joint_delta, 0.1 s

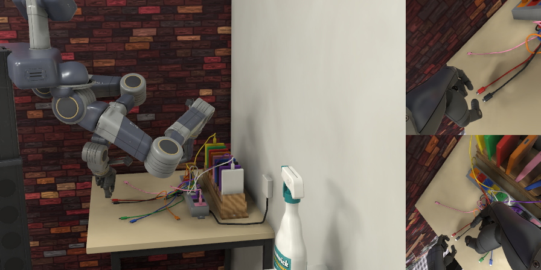R joints 34 62 -71 82 91 -93 52, 417 -45 173, -77 43 -48, 61 25 -75, 10, tips 15 29 124, 15 65 125, 6 44 74, -10 40 66, -21 39 59. L joints -28 82 -127 99 86 -96 -165, 236 29 31, 4 8 -100, -45 -89 -9, 11, tips 17 -29 106, 18 -66 108, 6 -44 74, -10 -41 66, -22 -39 59. Torso joints 604. Base. Camera -228 -1751 739, 41 88 -26, 91 -42 -1

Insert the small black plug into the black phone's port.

R500500500500500500500499t500500500i500500500m500500499r500500500l500500500 L493475500466505504516501t501500500i500501500m500500500r500500500l500500500 B500500500
